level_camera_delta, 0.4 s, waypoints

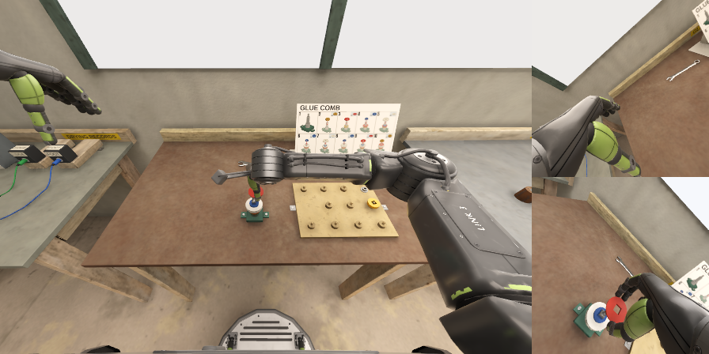R -32 439 366, 1 100 1, -23 -1 97, 45, tips 15 16 125, 24 75 125, 6 76 125, -10 41 61, -21 40 55. L -389 182 330, 0 100 0, 0 0 -100, 96, tips 15 12 123, 21 -106 124, 4 -106 125, -13 -107 122, -28 -104 102. Base. Head 0 46. Camera 562, 0 72 69, 100 0 0

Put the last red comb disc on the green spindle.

R493514490500502497485t500504499i500497500m500498499r500500500l500500500 L500500500500500500500 B500500500
